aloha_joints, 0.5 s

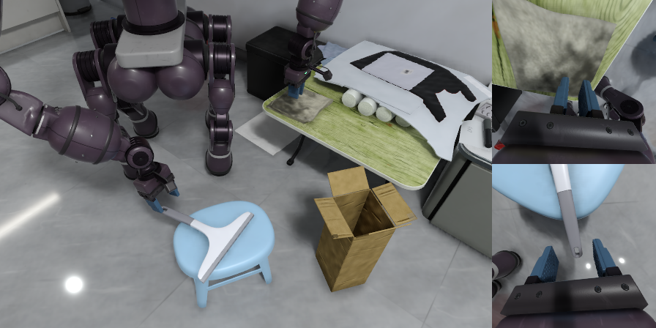R joints 86 27 -104 75 -162 40 -119, 505 14 281, 18 24 -95, 79 -61 0, 59. L joints -9 60 -29 101 5 -24 107, 134 462 369, -1 -1 -100, 76 -65 0, 20. Torso joints 13. Camera 1117 208 1053, -69 5 -72, 9 100 -1
[-0.155, 1.053, -0.498, 1.765, 0.094, -0.425, 1.869, 0.21, 1.496, 0.466, -1.807, 1.304, -2.826, 0.701, -2.083, 0.63, 0.013]

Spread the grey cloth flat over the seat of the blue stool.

[-0.020, 0.996, -0.586, 1.621, 0.102, -0.398, 1.854, 0.21, 1.468, 0.344, -1.824, 1.039, -2.773, 0.564, -2.135, 0.50, 0.013]
